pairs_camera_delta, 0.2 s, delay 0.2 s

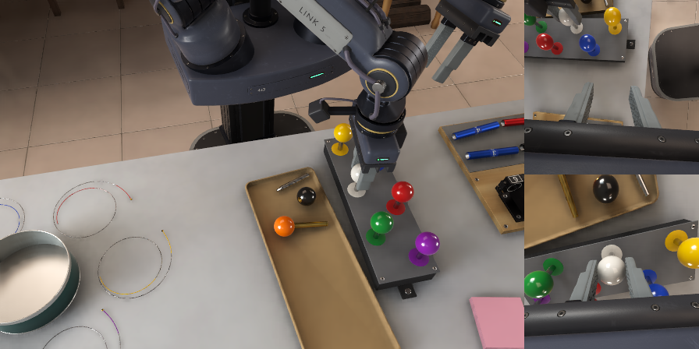R 166 -2 728, 0 60 80, -6 -80 60, 33. L 290 -183 736, -40 73 56, -20 -66 72, 45. Camera 664, 0 -60 -80

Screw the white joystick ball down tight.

R: position x=+1 y=+0 z=+0 rotation rx=+0.1 ry=+16.6 rz=+22.2 grip=+11 | L: position x=+0 y=+0 z=+0
